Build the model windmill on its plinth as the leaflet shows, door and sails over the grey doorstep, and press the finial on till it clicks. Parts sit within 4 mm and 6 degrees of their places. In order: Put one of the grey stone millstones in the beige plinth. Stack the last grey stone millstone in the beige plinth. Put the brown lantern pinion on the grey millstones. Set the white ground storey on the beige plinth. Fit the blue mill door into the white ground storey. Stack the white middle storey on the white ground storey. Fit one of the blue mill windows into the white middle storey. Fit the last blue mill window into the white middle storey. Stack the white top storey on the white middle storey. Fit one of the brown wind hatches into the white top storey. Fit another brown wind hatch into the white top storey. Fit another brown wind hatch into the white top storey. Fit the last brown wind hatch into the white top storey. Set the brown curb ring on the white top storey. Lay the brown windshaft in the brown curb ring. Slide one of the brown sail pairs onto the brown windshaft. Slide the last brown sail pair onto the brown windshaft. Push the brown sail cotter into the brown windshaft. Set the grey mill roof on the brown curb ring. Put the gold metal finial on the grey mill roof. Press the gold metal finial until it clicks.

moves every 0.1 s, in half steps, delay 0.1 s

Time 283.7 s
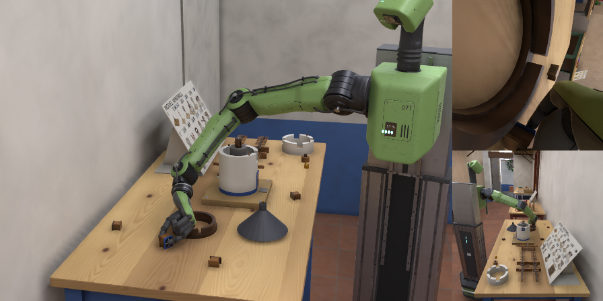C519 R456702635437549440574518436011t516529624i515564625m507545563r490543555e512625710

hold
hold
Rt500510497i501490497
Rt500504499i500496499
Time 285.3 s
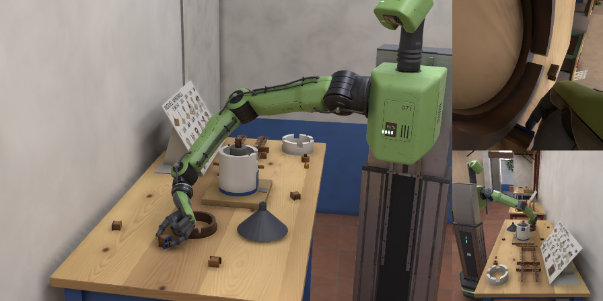C519 R456702635437549440574518436026t515518625i515575625m506543573r490540566e512625710

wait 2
R500496500
R500486500e500484500
R500470500e500470500
R503458499e500458500
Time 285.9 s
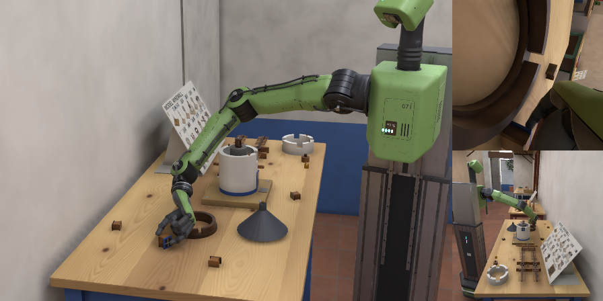C519 R456700635437549440574518436026t515518625i515575625m506544574r490540566e512624710

R503458499e502458501
R502470501e502468501
R502488501
R500498500
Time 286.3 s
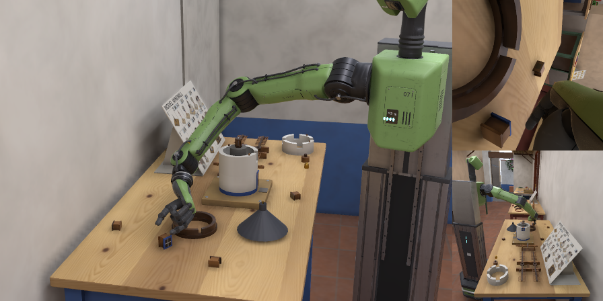C519 R456693635436549440574518436026t515518625i515575625m506544574r490540566e512616710

hold
hold
hold
R496496491499508497500
R494492480498514492500
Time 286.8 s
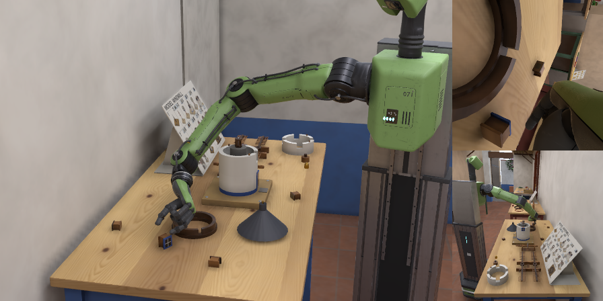C519 R456693635437549440574518436026t515518625i515575625m506544574r490540566e512616710

R491488469497520486500
R487484461495526485500
R484478457494530482500
R486474458494530482500
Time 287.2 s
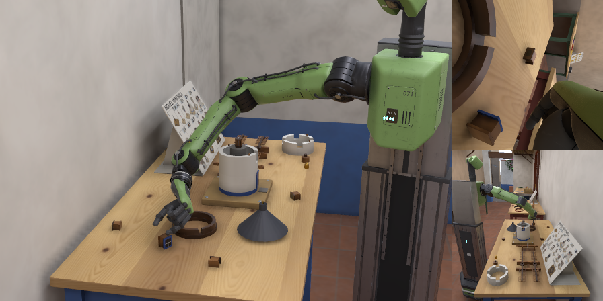C519 R454691630433554449565511425026t515518625i515575625m506544574r490540566e512615709

R488470459494530482500
R489468460494530482500
R490466463493530484500
R493466465493530484500
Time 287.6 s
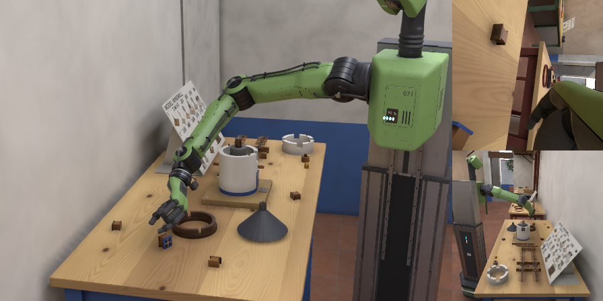C519 R451685622431562463547500412026t515518625i515575625m506544574r490540566e510613707

R496466469493530484500
R499466471492530483500
R501466475491530485500
R505470477492530486500
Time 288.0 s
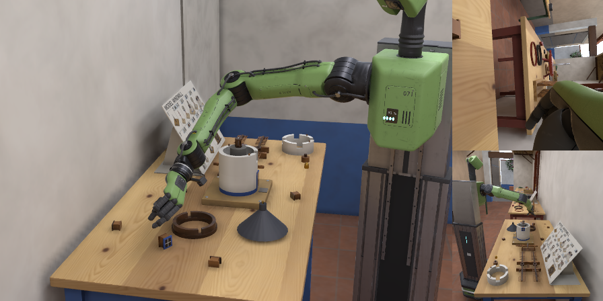C519 R450678615432569475525491404026t515518625i515575625m506544574r490540566e507608704

R509472482492530486500
R512474484491532485500
R516478489490532486500
R520482491490530486500
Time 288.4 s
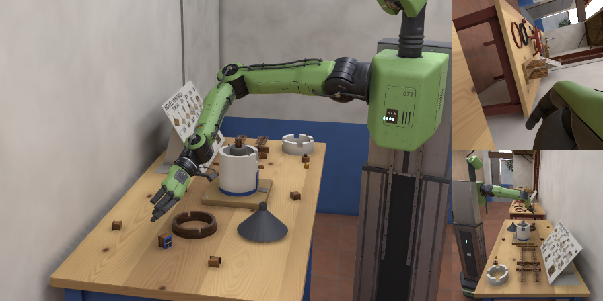C519 R452672612435575486501483401026t515518625i515575625m506544574r490540566e505602701

R522484495490530486500
R524490499490530486500
R528494504488530485500
R531498507487532487500
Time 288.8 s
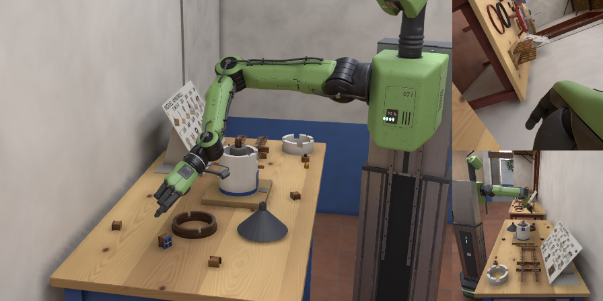C519 R457669611441581495476477406026t515518625i515575625m506544574r490540566e503596698

R531504510489532488500
R532510513489530488500
R531510515490528489500
R529512518491526492500
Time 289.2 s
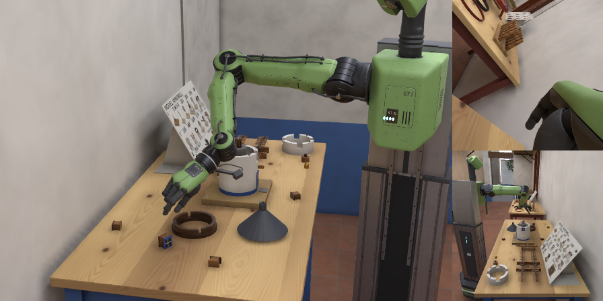C519 R464670614449586500453472416026t515518625i515575625m506544574r490540566e502591695

R524512515493520493500
R515510510496514495500
R506506506
R503502502500502500500
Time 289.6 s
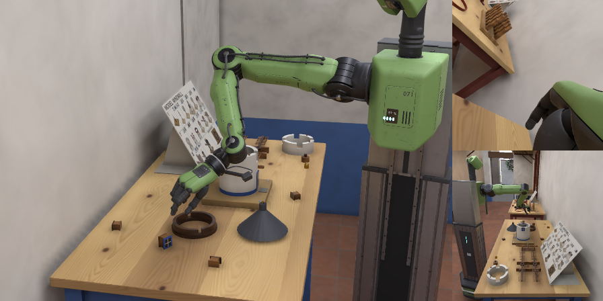C519 R469672617454589502439470426026t515518625i515575625m506544574r490540566e501587690

hold
hold
B500500501
B496500510
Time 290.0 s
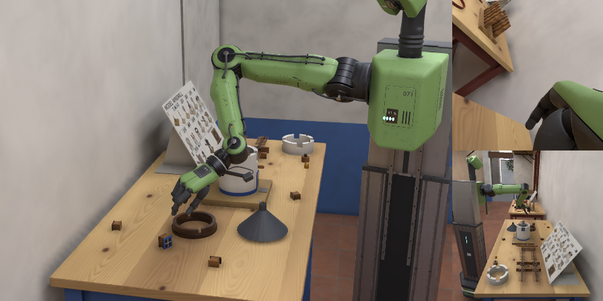C519 R469672617454589503439470427026t515518625i515575625m506544574r490540566e501587689

B490500527
R503498499 B483499545
B479499557
R502498497 B477499561
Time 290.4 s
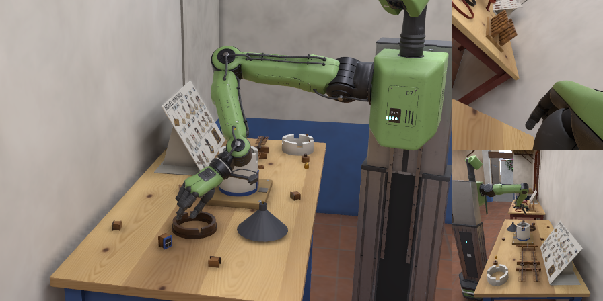C519 R474672609454589499444470423026t515518625i515575625m506544574r490540566e501587683

B477499559
B480499551
B486499537
R499500501 B494500518
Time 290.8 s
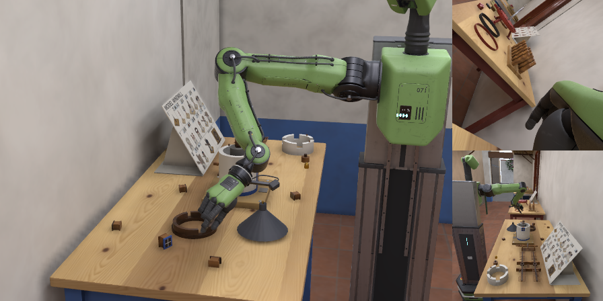C519 R490672592454589492458470414026t515518625i515575625m506544574r490540566e503585668

hold
R499502501
hold
hold
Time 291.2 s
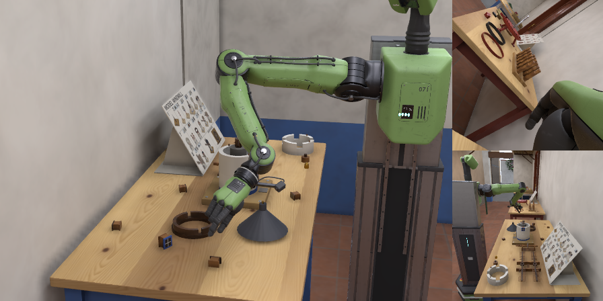C519 R492672589455589490461470413026t515518625i515575625m506544574r490540566e503587667

hold
hold
hold
hold
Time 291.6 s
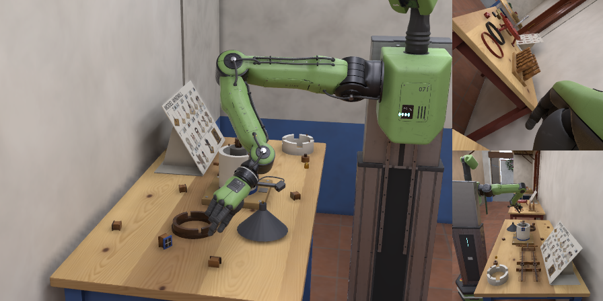C519 R493672589455589490461470413026t515518625i515575625m506544574r490540566e503587668

R491498505496506498500
R481498509493514498500
R472500514489522497500
R465500518485528495500
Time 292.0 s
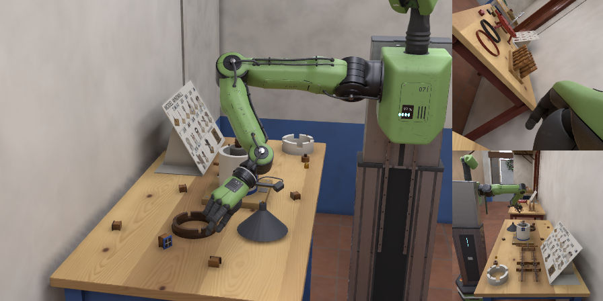C519 R491672590455589490457468416026t515518625i515575625m506544574r490540566e503589670

R461502522482532495500
R459502526480532496500
R462504529482532498500
R463504531482532498500
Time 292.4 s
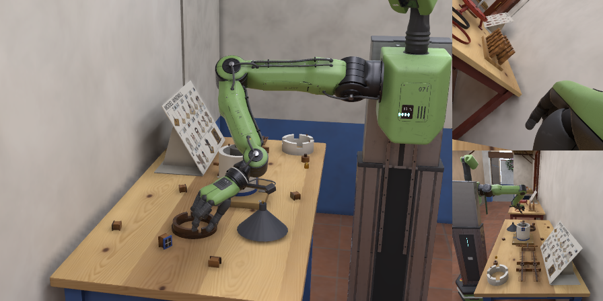C519 R482673595456589488438461432026t515518625i515575625m506544574r490540566e503593673

R464506532480532496500
R464508535480532496500
R467508538480532496500
R470510538482532498500
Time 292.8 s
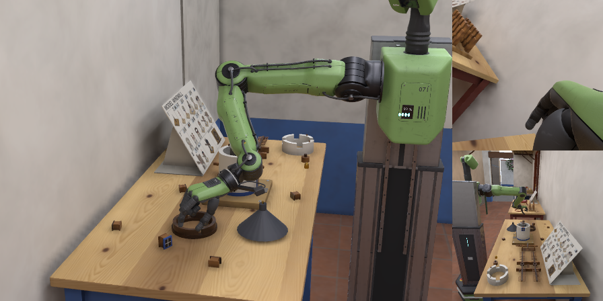C519 R474674601456589486423455455026t515518625i515575625m506544574r490540566e503597677

R471510540482532498500
R472512541480532499500
R475514544479532498500
R478516544480530499500
